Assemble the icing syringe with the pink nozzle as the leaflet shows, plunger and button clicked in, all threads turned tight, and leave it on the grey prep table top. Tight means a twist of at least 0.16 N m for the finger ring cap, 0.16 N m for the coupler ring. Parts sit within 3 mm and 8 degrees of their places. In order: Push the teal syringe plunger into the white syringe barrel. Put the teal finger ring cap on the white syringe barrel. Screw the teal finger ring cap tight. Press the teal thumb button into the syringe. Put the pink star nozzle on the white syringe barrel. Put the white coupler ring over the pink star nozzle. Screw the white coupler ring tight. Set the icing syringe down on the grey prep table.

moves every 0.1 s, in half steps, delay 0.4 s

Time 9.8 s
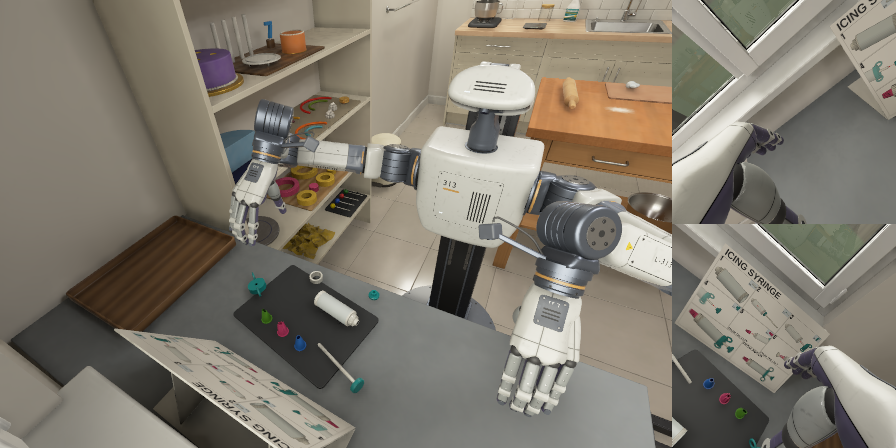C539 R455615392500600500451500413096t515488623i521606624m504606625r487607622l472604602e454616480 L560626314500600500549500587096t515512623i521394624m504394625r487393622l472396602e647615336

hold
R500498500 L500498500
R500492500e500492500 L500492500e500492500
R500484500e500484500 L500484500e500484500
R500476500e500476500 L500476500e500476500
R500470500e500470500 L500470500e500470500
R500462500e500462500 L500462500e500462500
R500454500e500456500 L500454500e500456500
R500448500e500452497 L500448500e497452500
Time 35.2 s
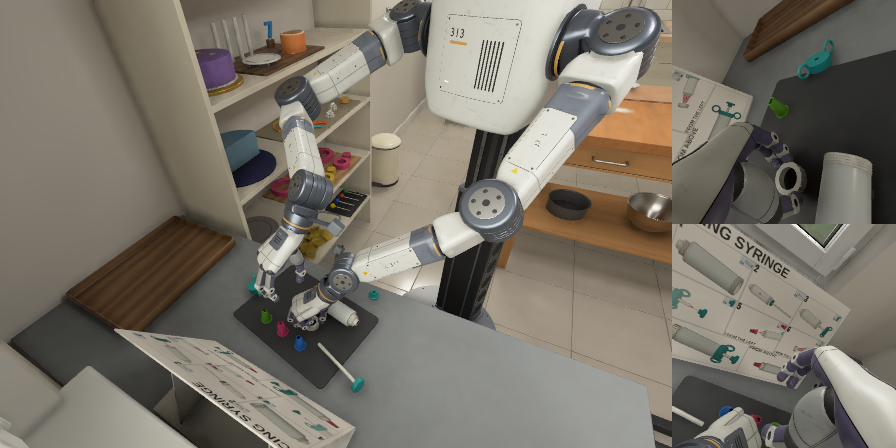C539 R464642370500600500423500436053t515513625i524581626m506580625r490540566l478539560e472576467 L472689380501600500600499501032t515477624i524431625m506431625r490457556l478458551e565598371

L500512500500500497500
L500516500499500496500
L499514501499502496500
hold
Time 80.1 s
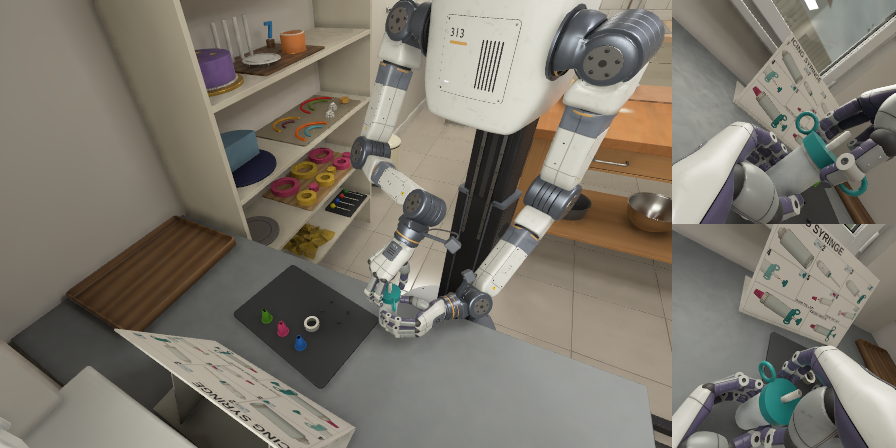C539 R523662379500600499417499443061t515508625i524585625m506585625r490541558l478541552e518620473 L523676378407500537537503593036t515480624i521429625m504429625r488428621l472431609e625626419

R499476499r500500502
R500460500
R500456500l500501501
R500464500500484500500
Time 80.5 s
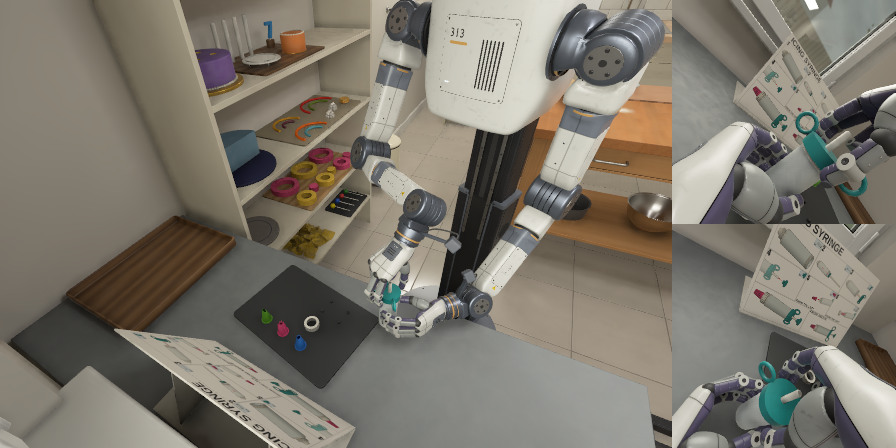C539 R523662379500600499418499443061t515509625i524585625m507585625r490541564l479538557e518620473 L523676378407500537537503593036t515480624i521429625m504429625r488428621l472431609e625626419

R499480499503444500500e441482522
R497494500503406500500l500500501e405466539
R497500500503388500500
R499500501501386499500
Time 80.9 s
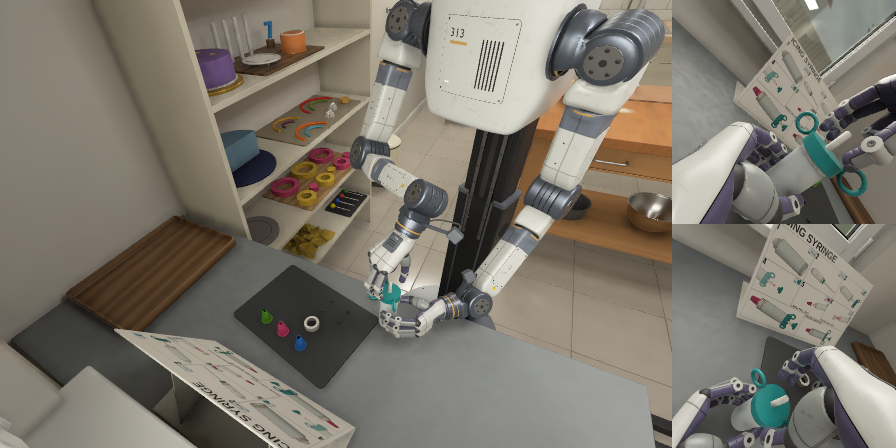C539 R523654378500600499419499441061t515509625i524585625m507585625r490541566l479539559e517620473 L523676378407500537537503593036t515480624i521429625m504429625r488428621l472431609e625626419

R500498500503386497500
R499498499502388496500
R499500499502394496500 Lt501468490i499517495l499502500
R499500499500398497500
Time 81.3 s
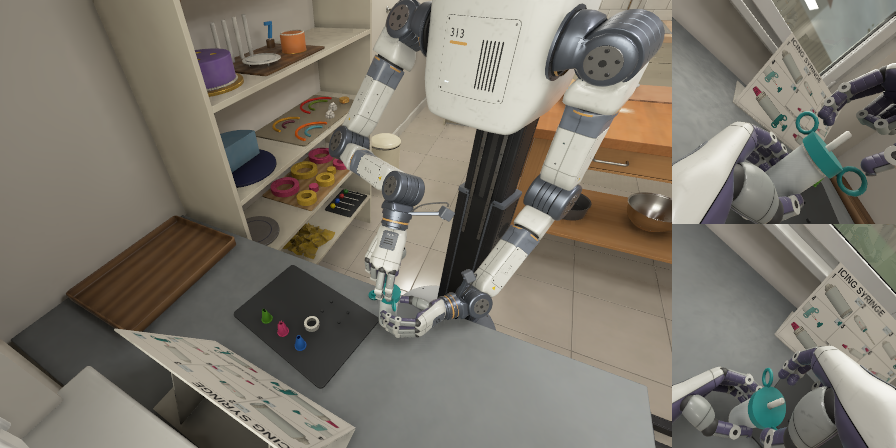C539 R523653379499600501475501403061t515509625i524585625m507585625r490541566l479539560e498612479 L522676378407501537537503593036t515480624i521429625m504429625r488428621l473431609e625626419

R499500499500400497500
R500500497500400497500e480446434
R500500497503396497500 Ll500501500
R500498497504392499500
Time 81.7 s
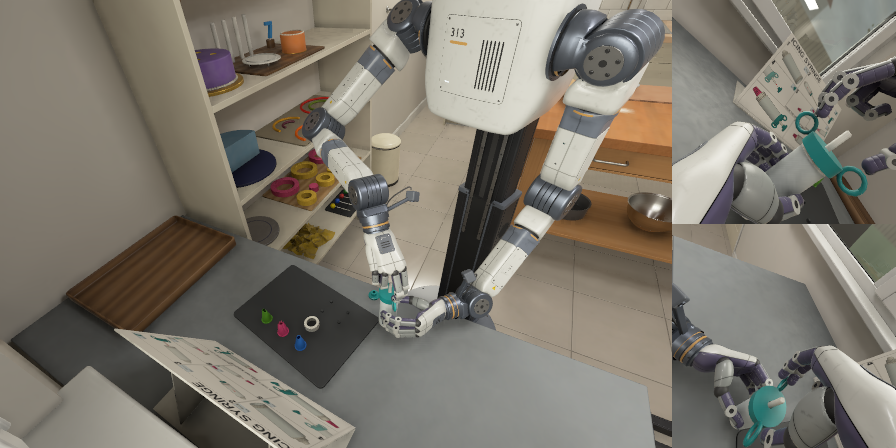C539 R523653379499600502539503408061t515509625i524585625m507585625r490541566l479539560e486601477 L523676378407500537537503593036t516480624i521429625m504429625r488428621l472432609e625626419

R501500499503386497500
R501500499503384497500
R503500500504386499500
R501500499503388500500
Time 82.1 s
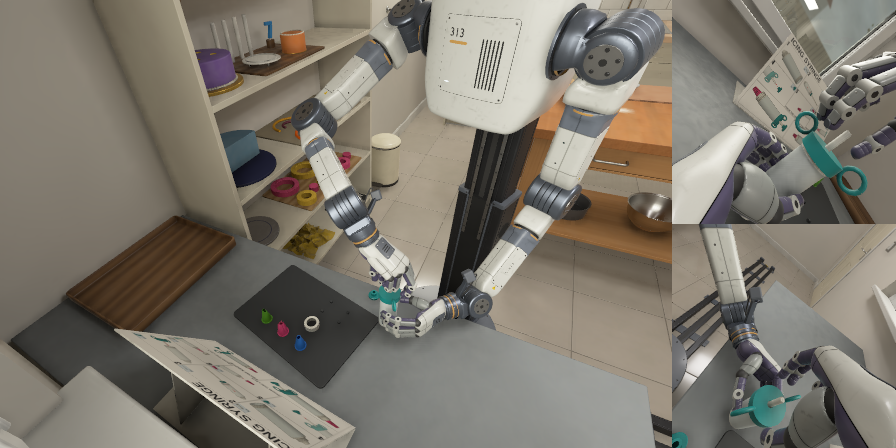C539 R522653378497600502593503463061t515509625i524585625m507585625r490541566l479539560e482589461 L523676378407500537537503593036t516480624i521429625m504429625r488428621l472432609e625626419

R501512499503416500500
R500532500503458500500 Lt499468490
R499544501
R497544503e520510489
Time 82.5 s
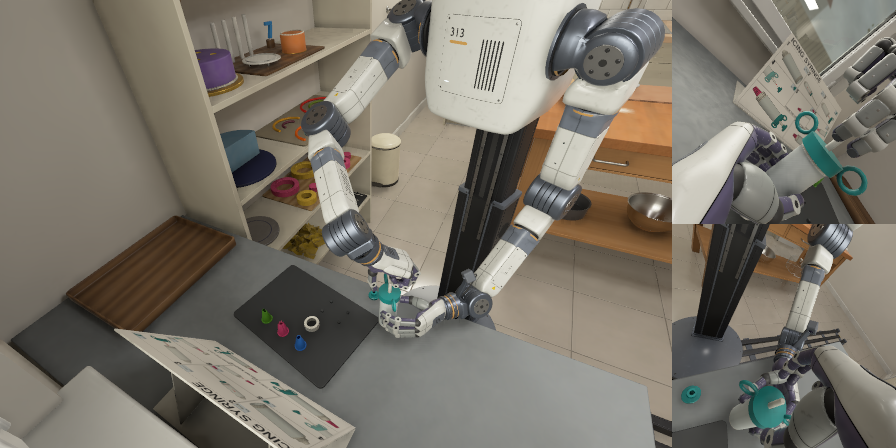C539 R523653378497600501592502539061t515509625i524585625m507585625r490541566l479539560e493584441 L523676378407500537537503593036t516480624i521429625m504429625r488428621l472431609e625626419

R499532501
hold
hold
hold
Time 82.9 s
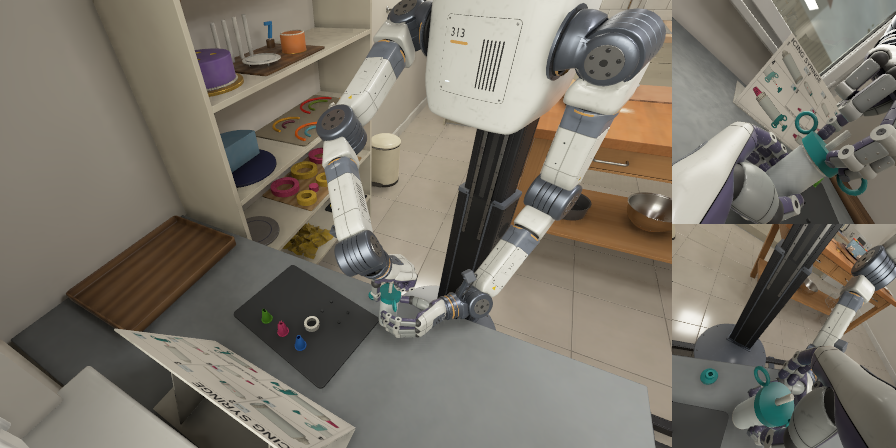C539 R523659378497600502583501555061t515509625i524585625m507585625r490541566l479539560e499585436 L523676378407500537537503593036t516480624i521429625m504429625r488428621l472431609e625626419

hold
R501498499t500505500i500494500m500495500
R504496499499500499500
R504494499m500495500
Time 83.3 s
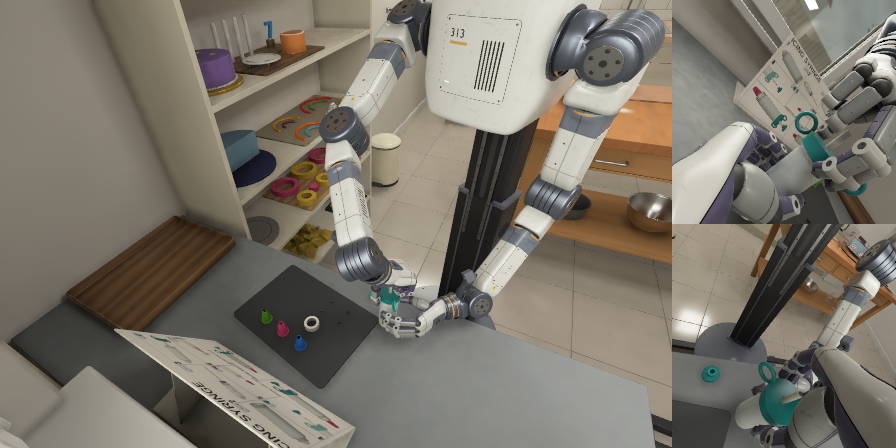C539 R523662378497600502583502555061t515509625i524585625m507585625r490541566l479539560e500585435 L523676378407500537537503593036t515480624i521429625m504429625r488428621l472431609e625626419

Rt500504500i500495500m500495500
Rt500499500i500495500m500495500 Ll501501499
Ri500495500m500495500
Ri500501500m500495500
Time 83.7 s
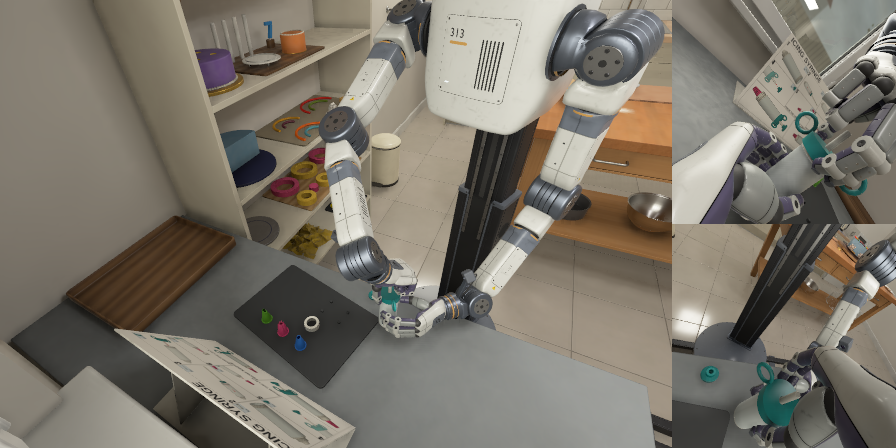C539 R523662378497600501583502555052t515513625i524580625m507580625r490541566l479539560e500585435 L523676378407500537537503593036t515480624i521429625m504429625r488428621l472431609e625626419

Rt500506500i500499500m500499500
Rt501516498i499495499m500496498r500500498l500500498
R500502500500508500500t501524496i499490498m499492497r500500497l501500497
R500502500500544500500i499489498m499490497
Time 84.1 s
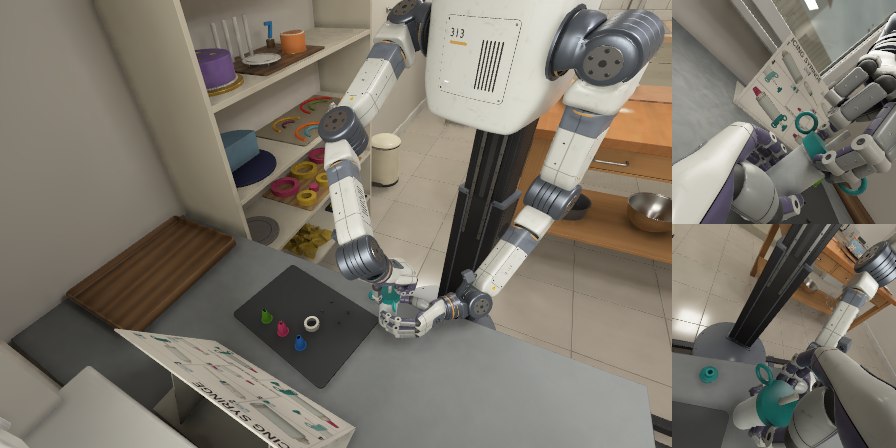C539 R523661378498600501583501555050t515511625i524576625m507575626r490541566l479539560e500585435 L522676378407500537537503593036t516480624i521429625m504429625r488428621l472431609e625626419

R499502499499584501500t501522496i499488498m499488497r500500497l501501497
R497500500497610500500t502522496m500488497r500500497e431528599
R499500501496616501500l501500498
R499500501496616501500r500500497l500500498
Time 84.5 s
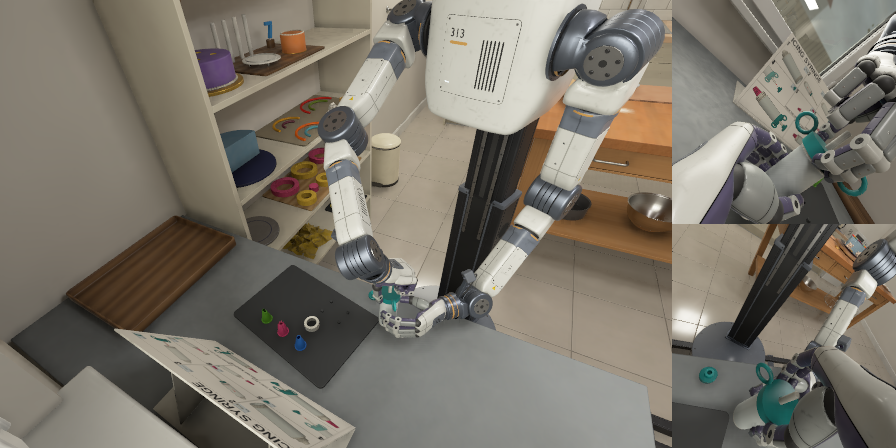C539 R523662378497600502589502546046t515515624i524576625m506576625r490540563l479539557e498586438 L523676378407500537537503593036t515480624i521429625m504429625r488428621l472431609e625626419

R500500500496612501500
R501500499497606500500r500501497l500500498
R500500500497600500500e491526573
R500500500496594501500r500501498l500501498
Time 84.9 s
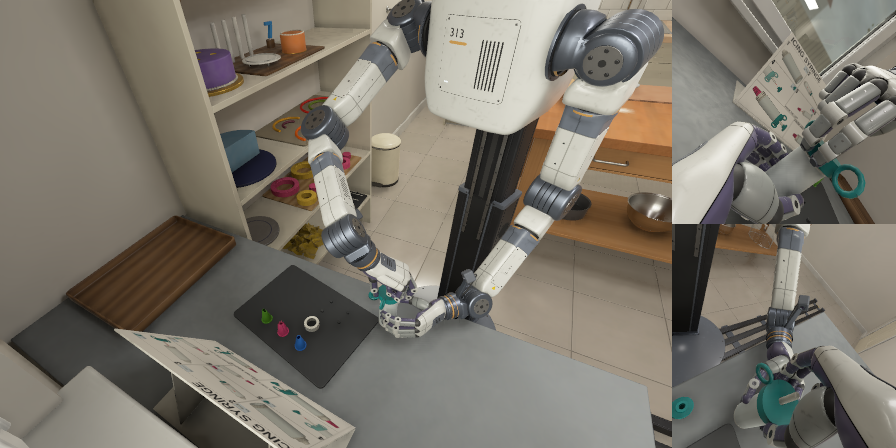C539 R523662378497600502596504473046t514515624i524576625m506575625r490540561l479540555e486592457 L522676378407500537537503593036t515480624i521429625m504429625r488428621l473431609e625626419

R501500501496592501500
R503500500497594503500
R501500499497602503500t503523495r500501499l500501499
R501500499497610503500
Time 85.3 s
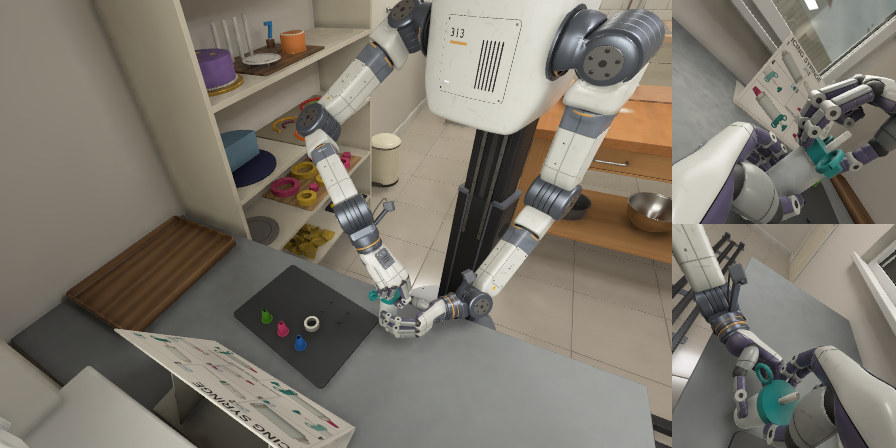C539 R522662378498600502557503418046t514515624i524576625m506575625r490541558l479540553e483596472 L523676378407500537537503593036t515480624i521429625m504429625r488428621l473431609e625626419

R501500499497616503500
R500500500497618503500
R500500500498618504500e618552462
R500500500498614504500
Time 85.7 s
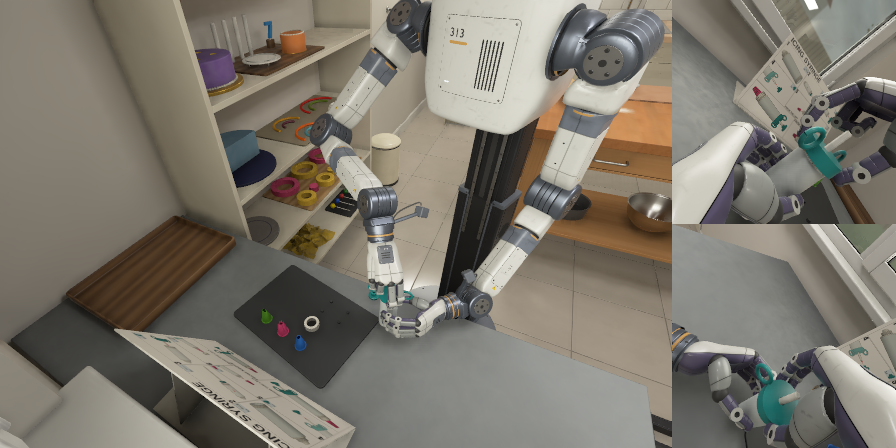C539 R522662378498600502492502400045t514515624i524576625m506575625r490542557l478541551e495609479 L523676378407500537537503593036t515480624i521429625m504429625r488428621l473431609e625626419

R501500499498578504500t504522496r500501499
R503500500500536503500
hold
Lt498469491i500517496l499501500
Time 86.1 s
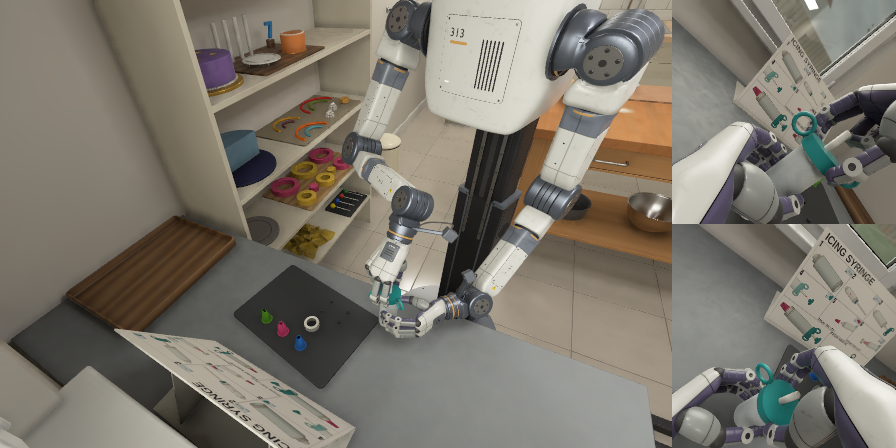C539 R522662378499600501430500428045t515515624i524576625m506575625r490542556l478541551e512619477 L523676378407500537537503593036t515480624i521429625m504429625r488428621l473431609e625626419

hold
Rt501513499i499493500m500494499
Rt500501500i500499500m500499500
Rt500498500i500502500m500502500
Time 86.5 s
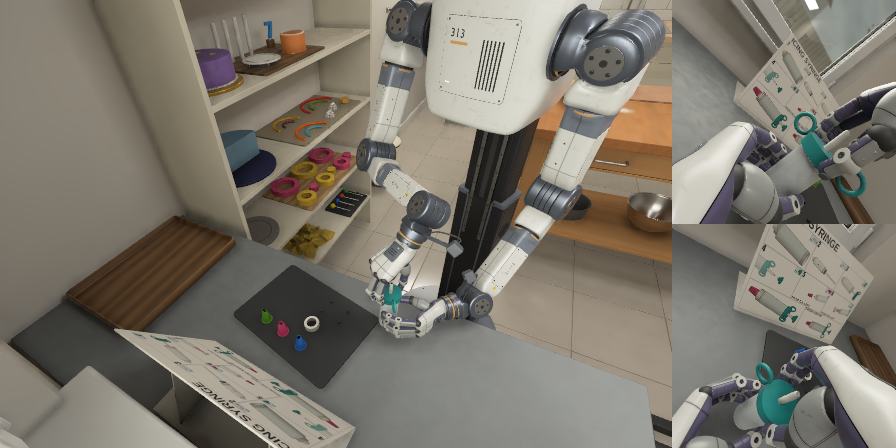C539 R522662378498600501415499448046t516515624i524576625m506575625r490543556l478541551e522621472 L523676378407500537537503593036t515480624i521429625m504429625r488428621l472431609e625626419

Rt500496500i500504500m500504500
Rt500493500i500508500m500509500r500499502l500499501
Rt500494500m500509500r500498504l500499504
Rt500498500m500506500l500499503
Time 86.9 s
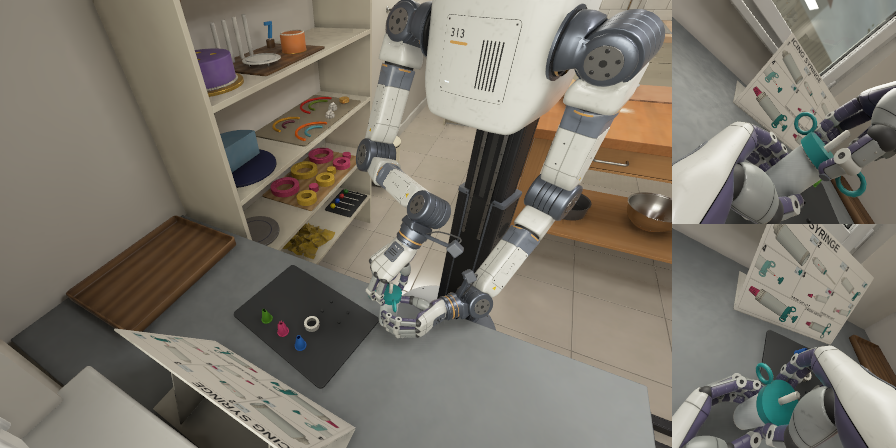C539 R523662378498600501415499447049t515513624i524577625m506576625r490543556l478541551e522621471 L523676378407500537537503593036t515480624i522429625m504429625r488428621l472432609e625626419

R499500499m500502500r500499506l501499505
hold
Rm500499500l500500503
R500492500r500500502l500500502
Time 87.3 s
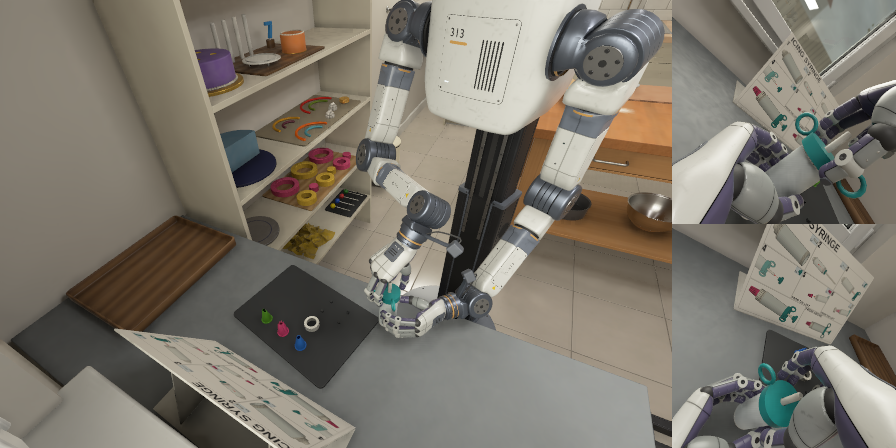C539 R523662378498600501415499447062t515507624i524584625m506585625r490541558l478540553e522621471 L523676378407500537537503593036t515480624i522429625m504429625r488428621l472431609e625626419

R500474500r500500502l500500502
R501458499
R501454499r500500502e492494488
R501466499500482500500e473492500
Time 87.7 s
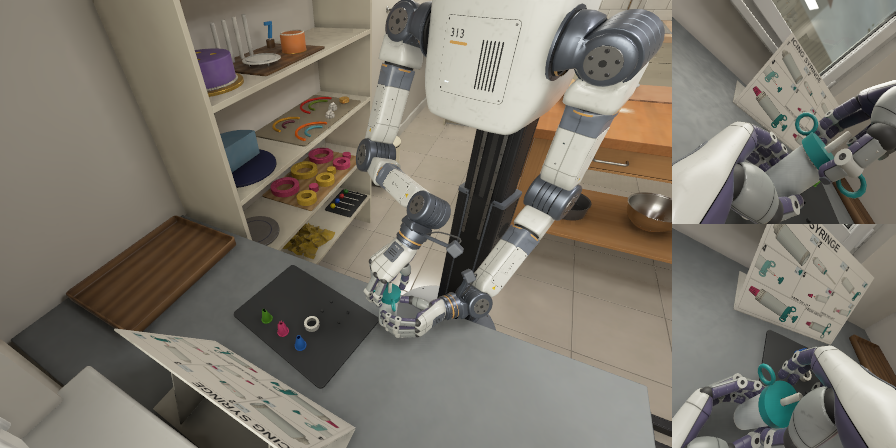C539 R522661378498600502415499447062t515508624i524585625m506585625r490541564l478540557e522621471 L523676378407500537537503593036t515480624i522429625m504429625r488428621l472431609e625626419

R499482499501440499500l501499501e438484527
R497496500504404499500e409474546
R497498500503388497500
R500500500502386496500 Lt499468490l501502500
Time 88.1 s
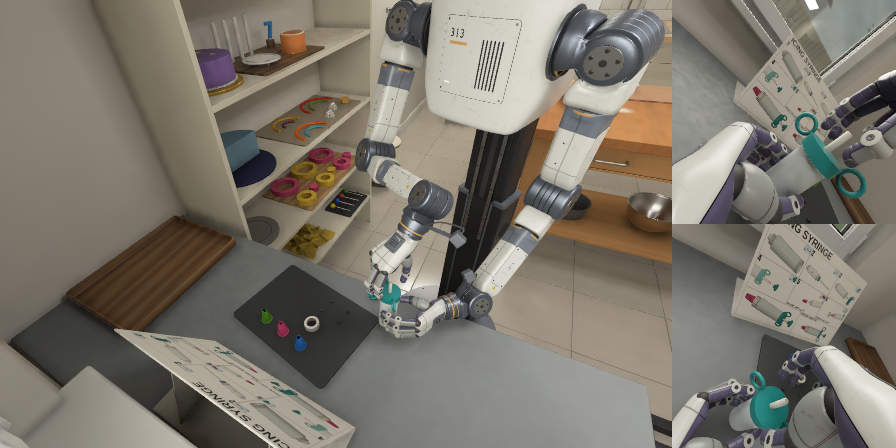C539 R523653378498600501417499444061t515508624i524585625m506585625r490541566l478540559e520620470 L523676378407500537537503593036t515480624i522429625m504429625r488428621l472431609e625626419

R500500500502386496500e395434518
R501500499502388496500
R499500499502388496500
R499500499502392496500
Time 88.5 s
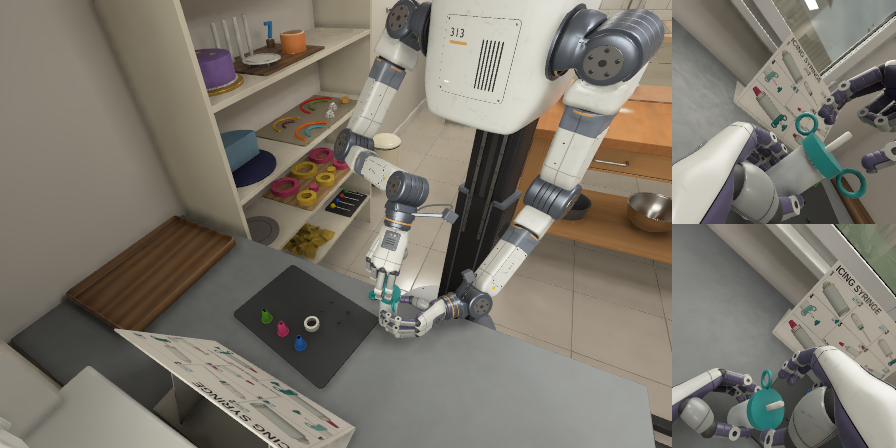C539 R523653378497600502472502404061t515508624i524585625m506585625r490541566l479539560e501613478 L522676378407501537537503593036t515480624i522429625m504429625r488428621l472431609e625626419

R497498500502394496500
R499498499502396496500
R500500497502392496500
R501500499503388497500
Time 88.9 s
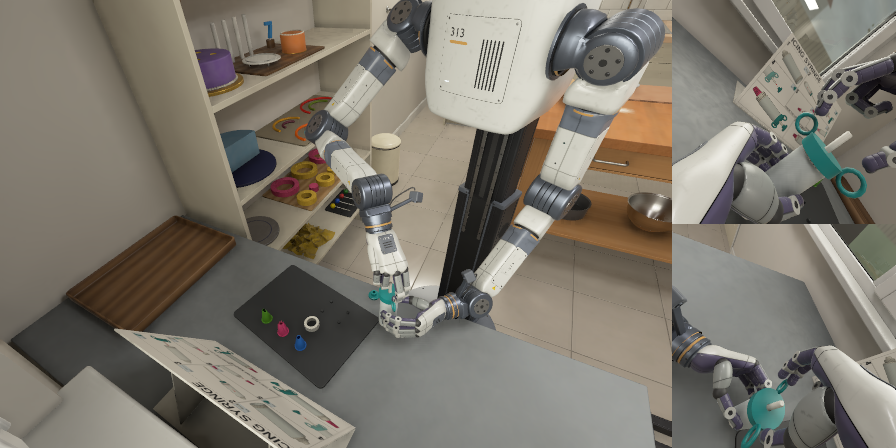C539 R523653378497600502547504412061t515508624i524585625m506585625r490541566l479539560e485599474 L523676378407500537537503593036t515480624i522429625m504429625r488428621l473432609e625626419

R501500499503386497500
R501500499504384496500
R503500500504384496500
R503504500504396499500 Lt500468490m500509497l499501500
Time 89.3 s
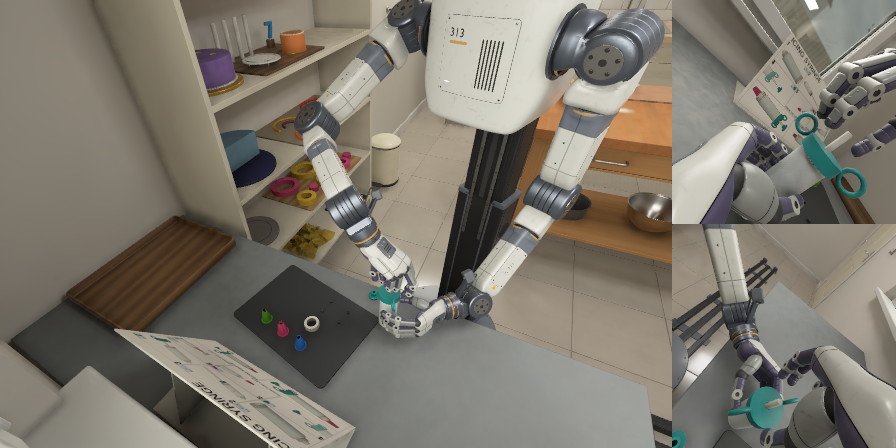C539 R523653378497600501594504465061t515508624i524585625m506585625r490541566l479539560e484591461 L523676378407500537537503593036t515480624i522429625m504429625r488428621l473432609e625626419

R500520500503434500500
R499538501
R497546503
R499540501
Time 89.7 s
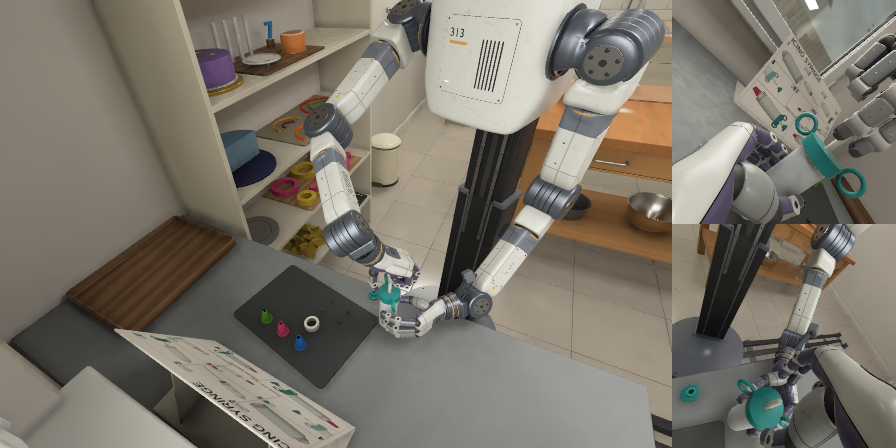C539 R523653378498600501592501540061t515508624i524585625m506585625r490541566l479539560e494585441 L523676378407500537537503593036t515480624i522429625m504429625r488428621l472432609e625626419

R499524501
R500510500
hold
hold
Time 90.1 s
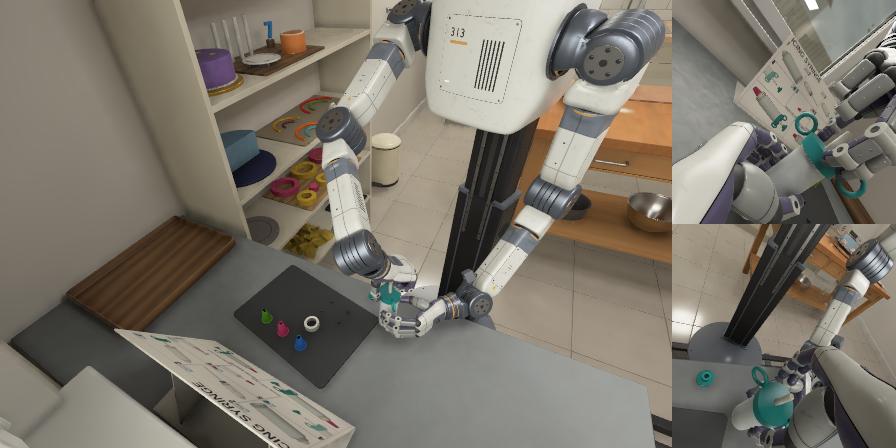C539 R523661378498600502586501551061t515508624i524585625m506585625r490541566l479539560e499587437 L522676378407500537537503593036t515480624i522429625m504429625r488428621l472431609e625626419

Rt500501500i500499500m500499500
Rt500505500i500495500m500495500
hold
Rt500505500i500495500m500495500
Rt500504500i500495500m500495500
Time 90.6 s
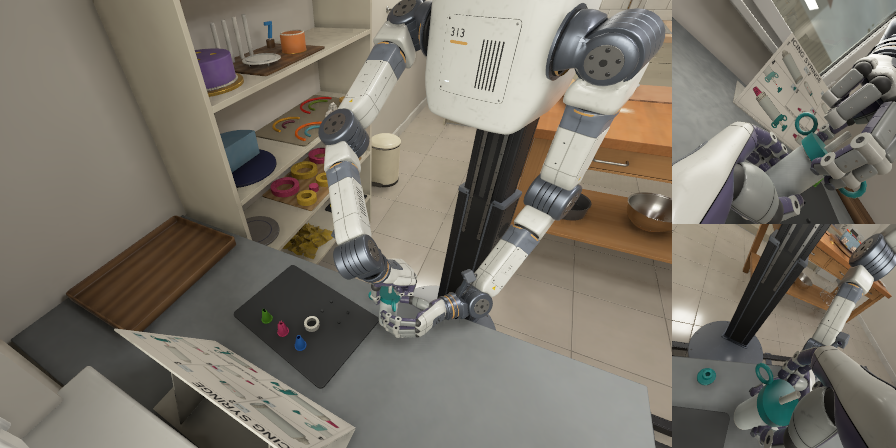C539 R523662378498600502586501551061t515508624i524585625m506585625r490541566l479539560e500587437 L523676378407500537537503593036t515480624i522429625m504429625r488428621l472431609e625626419

Rt500504500i500495500m500495500
Rt500499500i500495500m500495500
Rt500501500i499499500m500499500
Rt500510499i499496500m500496499r500500498l500501498
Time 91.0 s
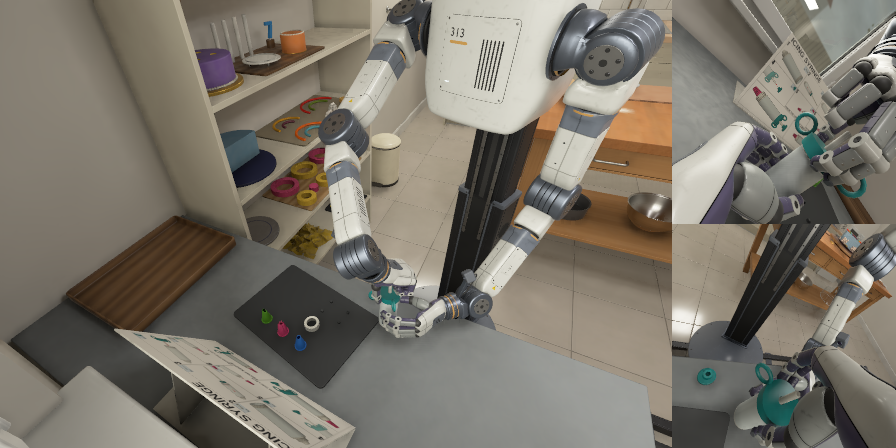C539 R523662378497600502586501550050t515513624i524579625m506579625r490541566l479539560e500587437 L523676378407500537537503593036t515480624i522429625m504429625r488428621l472432609e625626419

Rt501520497i499493499m500493498r500500497l500500497
Rt501523496i499490498m500491497
R500500500500526500500m500490497r500500497l501500497
R500502500497570500500t501523496i499487498m500488497r500500497e452522563
R499502501496604501500t502523496i499488498l501501498 Lm501509497r500505499l501502500
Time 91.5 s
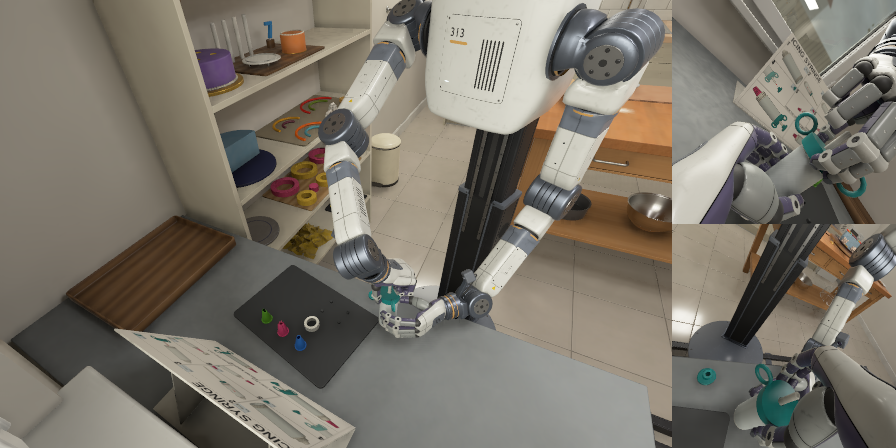C539 R523662378497600502586501550048t515514624i524577626m506576626r490541565l479539559e500587437 L523676378407500537537503593036t515480624i522429625m504429625r488428621l472432609e625626419

R497500503494616500500r499500497l500500498
R499500501496614498500l500500498
R500500500497614500500e462524603
R501500499497610500500t503523495r500501497l500501498e479526593
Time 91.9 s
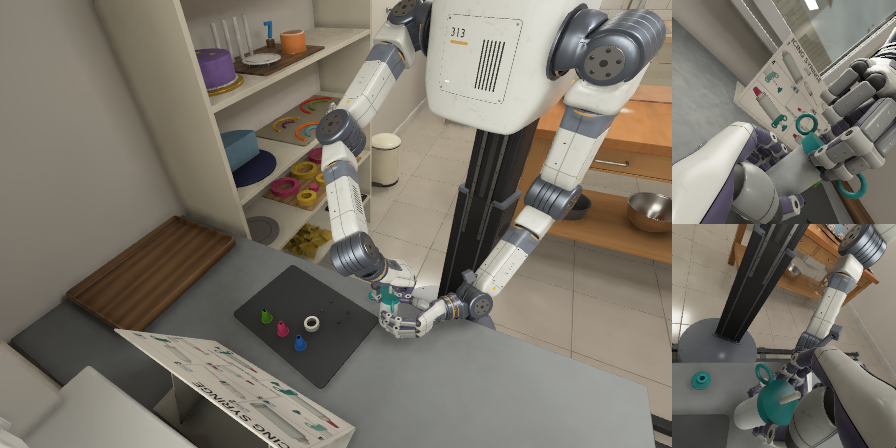C539 R523662378497600501597502524046t514515624i524576625m506576625r491541562l479539555e493591447 L523676378407500537537503593036t515480624i522429625m504429625r488428621l472432609e625626419

R501500499497604500500
R500500500496602498500
R501500501496600501500e534554561
R501500501496600501500t503523496r500501499l500501499
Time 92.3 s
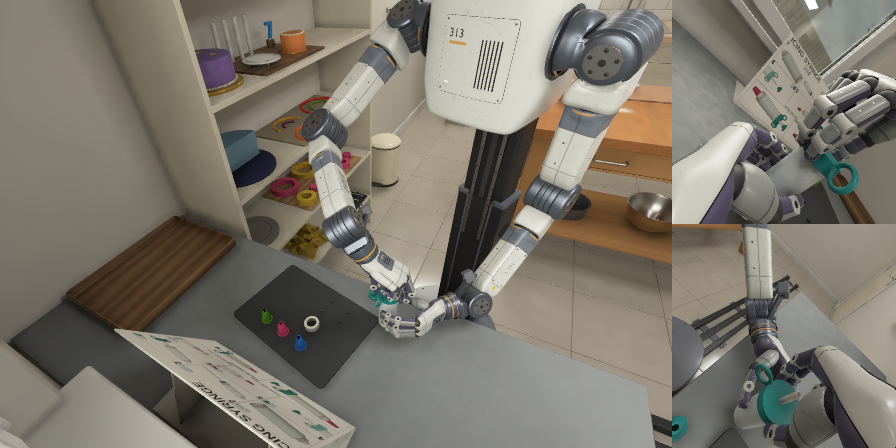C539 R523662378497600502586503449046t514515624i524576625m506576625r490540559l479540553e485596467 L523676378407500537537503593036t515480624i522429625m505429625r488428621l473432609e625626419

R501500499496606501500
R501500499497612503500
R501500499497616503500
R501500499497618503500e625558479
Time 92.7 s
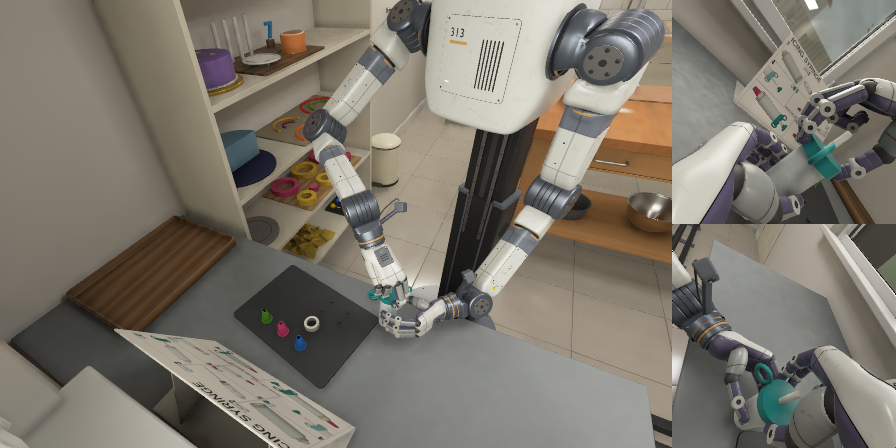C539 R522662378498600501534502406045t514515624i524576625m506576625r490541557l479540552e491606479 L523677378407500537537503593036t515480624i522429625m505429625r488428621l473432609e625626419

R500502500497618503500
R500502500499616501500
R501500501500582503500
R503500500500540503500
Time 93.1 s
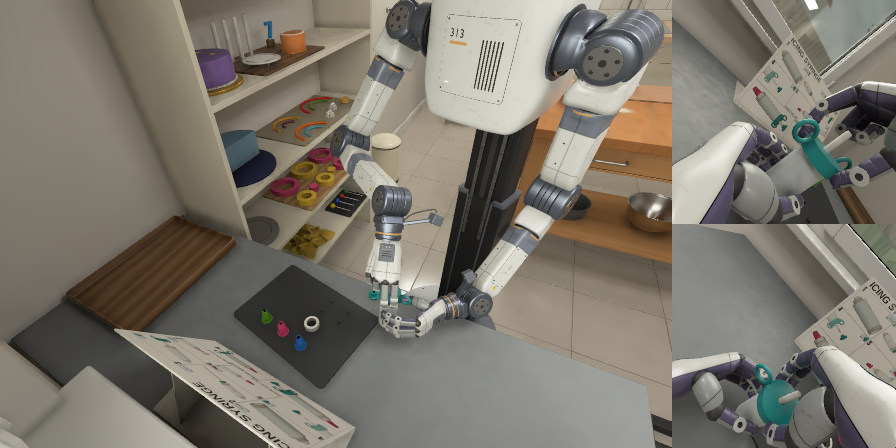C539 R522662378499600501469500405046t515515624i524576625m506576625r490542556l478541551e507617481 L523676378407500537537503593036t515480624i522429625m505429625r488428621l473432609e625626419

Rt504524495r500501499
hold
hold
Rt502514498i499493499m500493498
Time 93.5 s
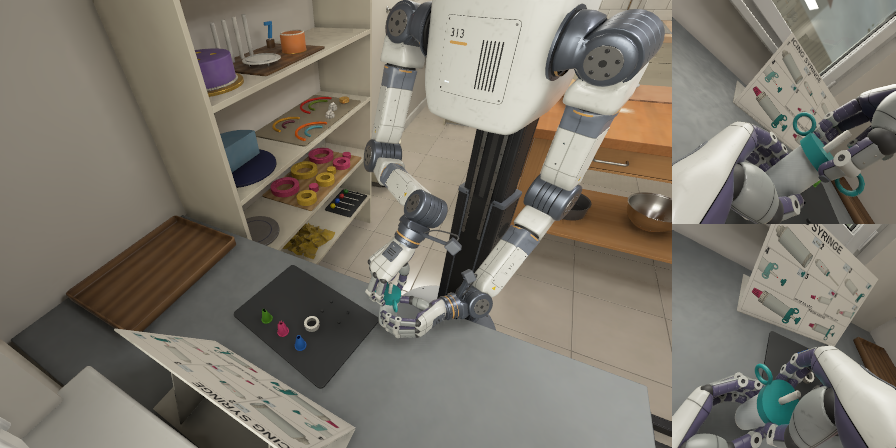C539 R523662378499600500414499449046t515515624i524576625m506575625r490542556l478541551e529623473 L523676378407500537537503593036t515480624i522429625m505429625r488428621l473432609e625626419

Rt500502500i500499500m500499500
Rt499498500i500502500m500502500
Rt500496500i500504500m500504500
Rt500493500i500508500m500509500r500499502l500499501
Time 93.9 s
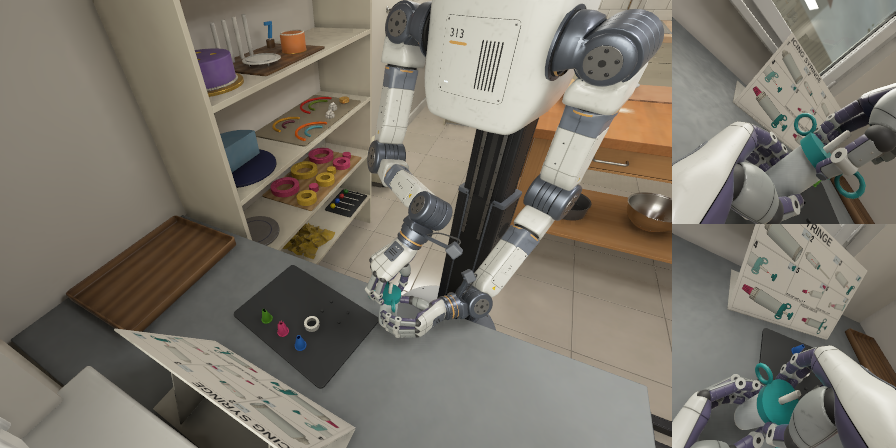C539 R522662379498600500412498452046t516515624i524576625m506575625r490543556l478541551e530623473 L523676378407500537537503593036t515480624i522429625m505429625r488428621l472432609e625626419

Rm500509500r500497503l501498503
Rt500497500i499505500m500505500r500498506l501498505
Ri499501500r500499504
Rt500501500
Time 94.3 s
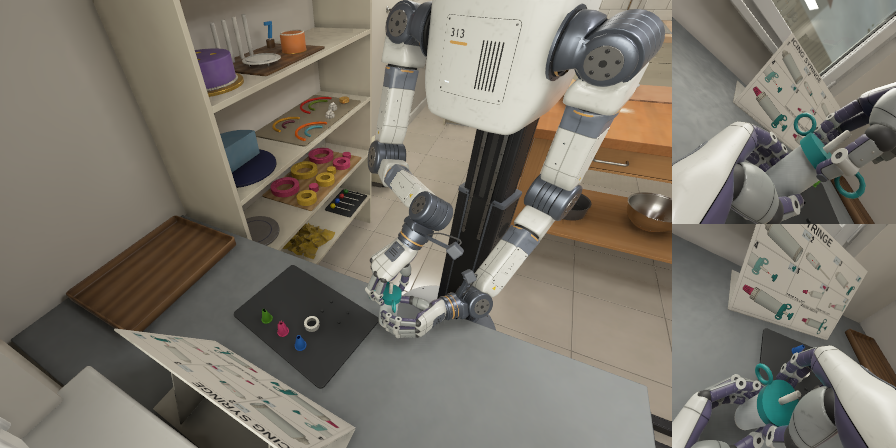C539 R523662378498600500412498452052t515512624i525579625m506579625r490543556l478541551e530623472 L523676378407500537537503593036t515480624i522429625m505429625r488428621l473432609e625626419

Rr500501504l500500502
R500492500t500501500
R500476500l500500502e492496494
R500460500r500500502l500500502e490494490
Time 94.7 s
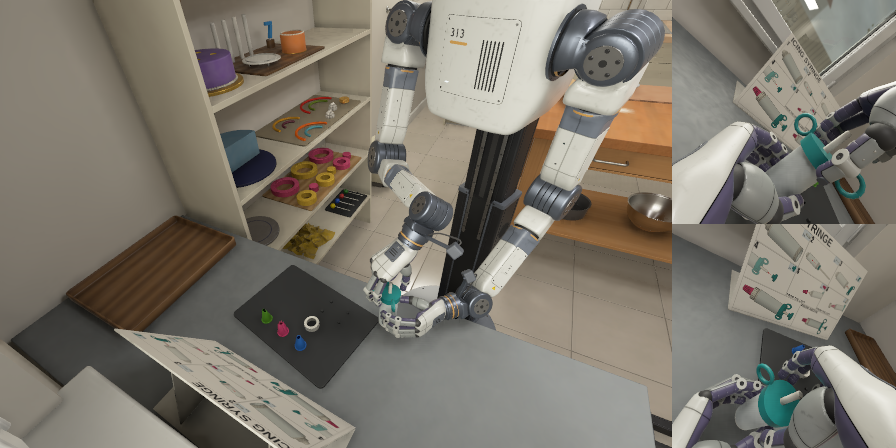C539 R523662378498600500412498452063t515508624i524585625m506585626r490540561l479539555e530623472 L523676378407500537537503593036t515480624i522429625m505429625r488428621l473432609e625626419

R499456499e492496488
R500464500501484499500r500499501l500500502e482498501
R500480500503444500500e447494528
R500494500503408500500e409484549
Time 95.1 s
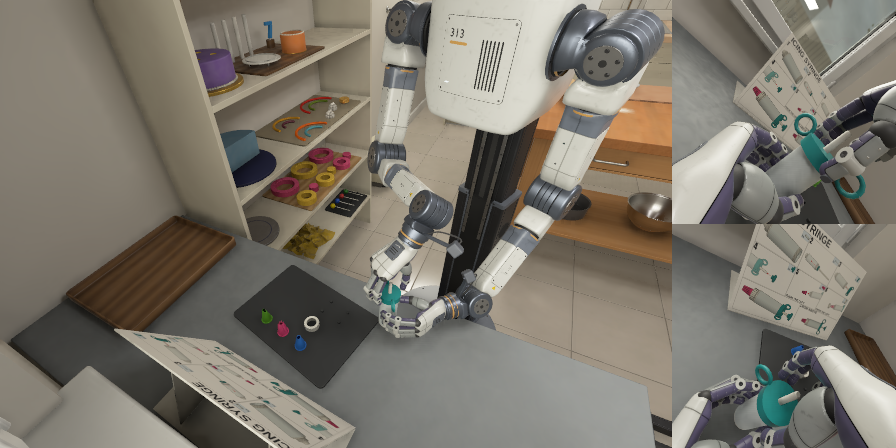C539 R523659378498600500412498452061t515508624i524585625m506585626r490541565l479539558e529623472 L523676378407500537537503593036t515480624i522429625m505429625r488428621l473432609e625626419

R497500500501388499500
R497500500501384499500
R500500500501386499500
R501498499503386497500
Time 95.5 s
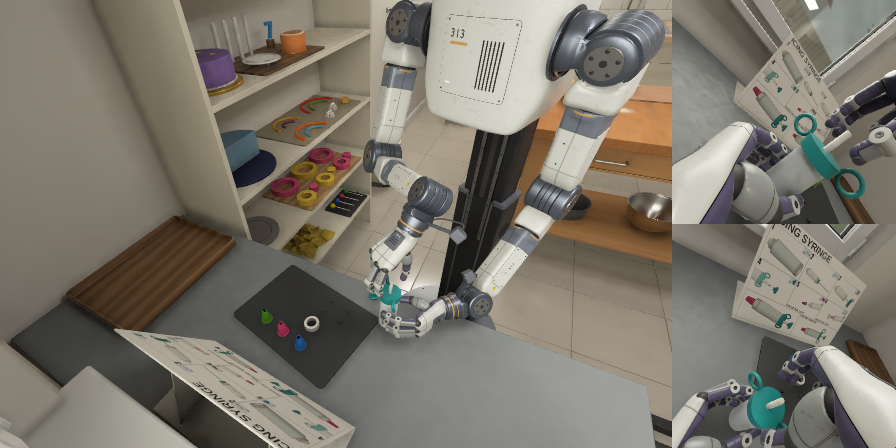C539 R523653378497600501425499434061t515509624i524585625m506585626r490540566l478539560e520622476 L523676378407500537537503593036t515480624i522429625m505429625r488428621l473432609e625626419

R501500499503386497500
R499498499502386496500
R497500500502390496500
R497498497502390496500
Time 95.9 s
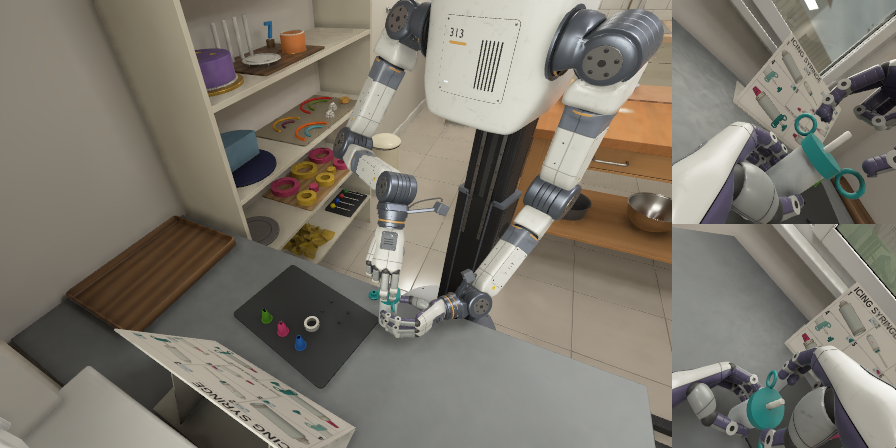C539 R523653378497600501493501400061t515509624i524585625m506585626r490540566l478539560e498612480 L522676378407501537537503593036t515480624i522429625m505429625r488428621l473432609e625626419

R500500497503388497500 Lt500468490i499517495l499501500
R503498497503386497500
R501500499503386497500
R501500499503384497500
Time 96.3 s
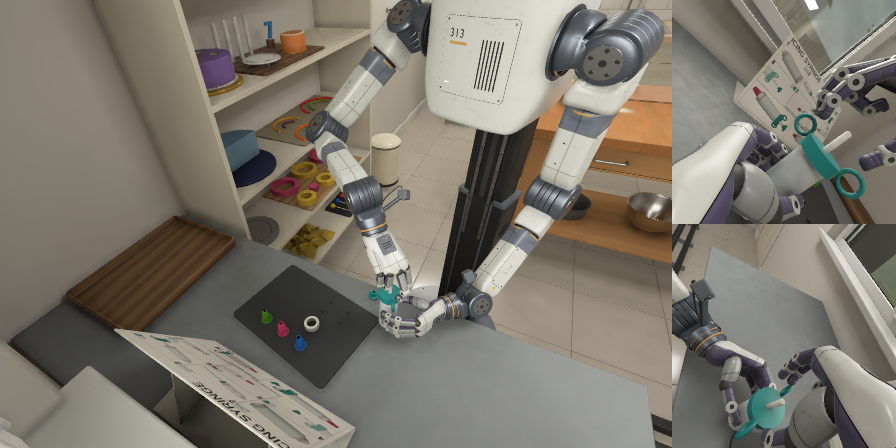C539 R523653379497600501557503418061t515509624i524585625m506585626r490540566l478539560e487601475 L522676378407500537537503593036t515480624i522429625m505429625r488428621l473432609e625626419

R501500499503384497500
R503504500504398499500
R501522501503436500500e537474434
R499538501e521486464
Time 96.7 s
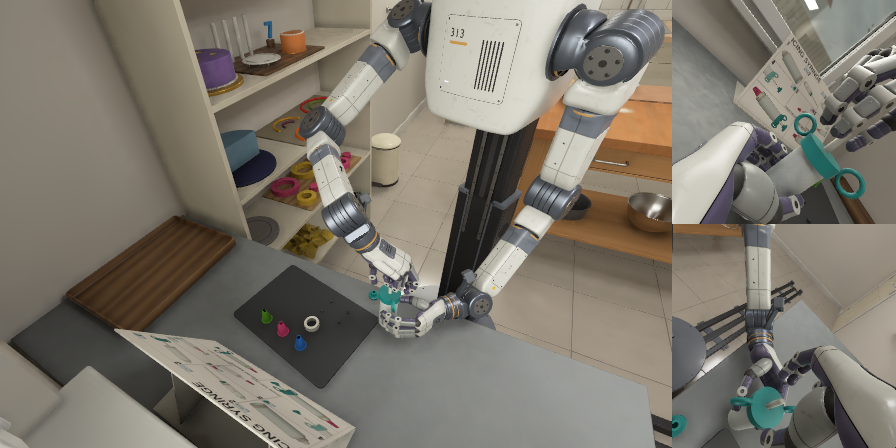C539 R523653378497600501598503481061t515509624i524585625m506585626r490540566l478539560e487593458 L523676378407500537537503593036t515480624i521429625m505429625r488428621l472432609e625626419

R496544501
R499538501
R500524500
hold
